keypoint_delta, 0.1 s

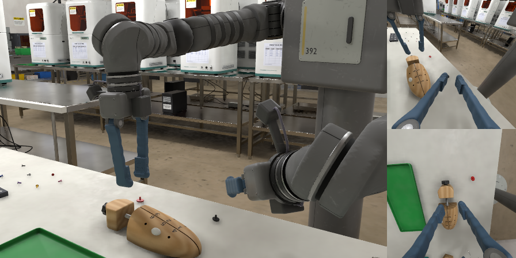R -117 254 671, 5 100 -3, 48 0 88, 37. L 83 242 586, -27 43 86, 95 0 30, 21. Camera 1160, 0 24 97, 100 0 0

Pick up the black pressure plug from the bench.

R533483503550496510515495486 L500500500
